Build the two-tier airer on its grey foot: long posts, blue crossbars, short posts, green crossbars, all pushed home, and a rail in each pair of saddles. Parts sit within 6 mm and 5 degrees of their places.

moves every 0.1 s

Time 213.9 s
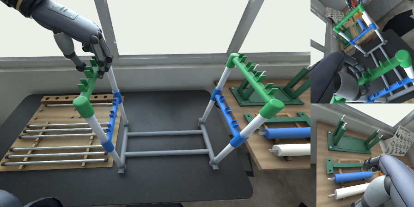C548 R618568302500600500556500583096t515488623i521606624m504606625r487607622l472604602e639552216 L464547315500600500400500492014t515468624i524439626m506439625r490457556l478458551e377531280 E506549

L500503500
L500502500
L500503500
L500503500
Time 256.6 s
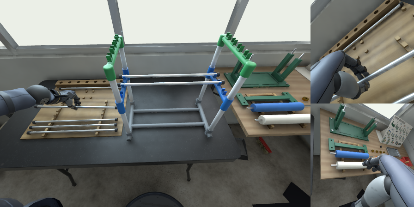C548 R618567302500600500556500583096t515488623i521606624m504606625r487607622l472604602e639553217 L394636361500600500504500400006t515464624i524443626m507442625r490459559l479461554e368553269 E506549

L501448500500500502500
L501441499
L502438499499500502500r500499499l500499498
L503438499e500490497
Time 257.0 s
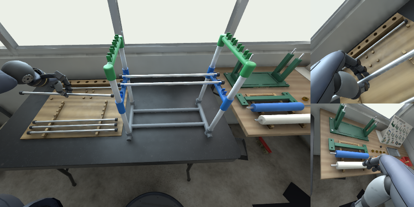C548 R618567302500600500556500583096t515488623i521606624m504606625r487607622l472604602e639553217 L395608361497600500504500400006t515464624i524443626m507442625r490459557l478459552e366551263 E506549

L504438500500500502500
L504437500500500502500r499499499l500499500
L505438499499500502500
L506438499499500502500
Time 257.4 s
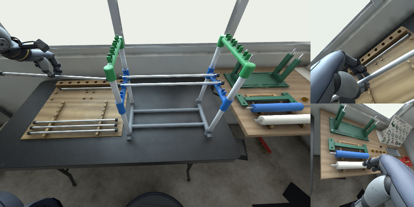C548 R618568302500600500556500583096t515488623i521606624m504606625r487607622l472604602e639553217 L396584361494600500504500400006t515464624i524443626m507442625r490458556l478458551e367547263 E506549

L508438499500500502500
L509438498500500502500e508477514
L511438498500500503500e510473515
L513438497e512473516
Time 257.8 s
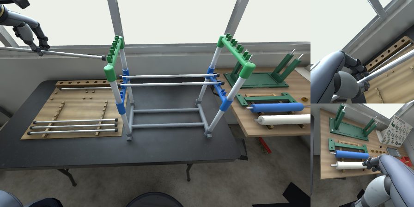C548 R618568302500600500556500583096t515488623i521606624m504606625r487607622l472604602e639553216 L400557360491600500504501400006t515464624i524443626m507442625r489457556l478458551e370538269 E506549

L517440497499500502500e515471517
L521442496499500502500e518468517
L529446494500500502500
L537453492500500502500
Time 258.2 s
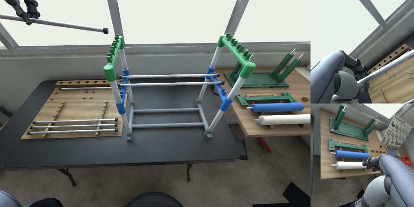C548 R618568302500600500556500583096t515488623i521606624m504606625r487607622l472604602e639553217 L411529357488599500504500400006t515464624i524443626m507442625r489457556l478458551e377525276 E506549

L548469490500500503500
L556486489e522476513
L560496488500500502500e522478513
L561500487500500502500e525479515
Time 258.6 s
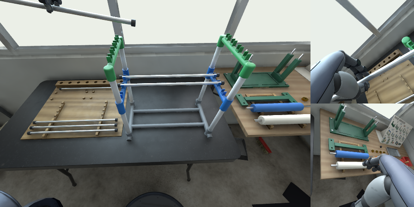C548 R618568302500600500556500583096t515488623i521606624m504606625r487607622l472604602e639553217 L436523352484599500504500400006t515464624i524443626m507442625r489457556l478458551e387514283 E506549

L562502488500500502500e529480516
L562502488e534479516
L562501488500500502500t503482494r500499500e537479516
L562501487e541480516
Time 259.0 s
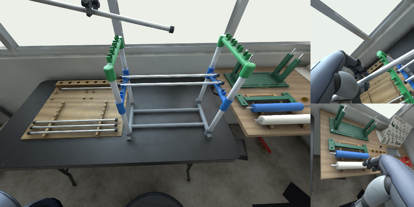C548 R618568302500600500556500583096t515488623i521606624m504606625r487607622l472604602e639553217 L459523348481598500504501400006t515464624i524443626m507442625r489457556l478458551e401504290 E506549

L561502487499500502500e544481514
L560503488e547483512
L559508488500500501500e547487511
L556515489500500502500e546492511
